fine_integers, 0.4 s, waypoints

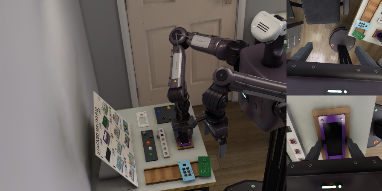R 341 -248 24, 0 0 -100, -98 21 0, 66. L 403 193 442, 0 0 -100, 0 -100 0, 110. Base. Camera 877 1077 1532, -20 -74 -65, -94 33 -9
34079,-24753,2444,19684,-24460,-39,6575,40260,19268,44247,-31409,4,18,11000,0,0,0

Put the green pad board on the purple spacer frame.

34071,-24015,5058,19628,-24504,-52,6575,40298,19265,44231,-31415,4,4,11000,2,2,0
